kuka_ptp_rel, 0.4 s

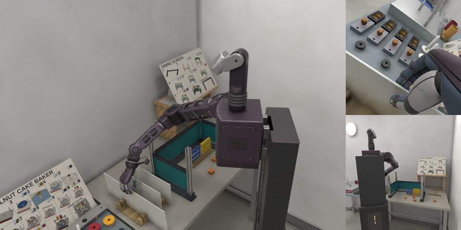R joints 66 27 -101 63 114 -34 -40, 531 -50 146, -16 7 -98, 50 86 -3, 16, tips 13 25 104, 17 54 106, 4 54 106, -11 54 102, -23 56 92. Torso joints 862. Base. Camera 73 937 1157, 19 -85 -50, -98 -18 -7

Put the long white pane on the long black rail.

PTP_REL {A1 -0.41, A2 -0.23, A3 0.25, A4 -0.56, A5 0.09, A6 -0.02, A7 -0.49}
GRIP(9.5)
SET_thumb({thumb_x -0.1, thumb_y 4.3, thumb_z -0.1})
SET_index({index_x 0.0, index_y -6.7, index_z -0.9})
SET_middle({middle_x 0.0, middle_y -6.8, middle_z -1.0})
SET_ring({ring_x 0.0, ring_y -4.9, ring_z 0.0})
SET_little({little_x 0.0, little_y -4.8, little_z 0.0})
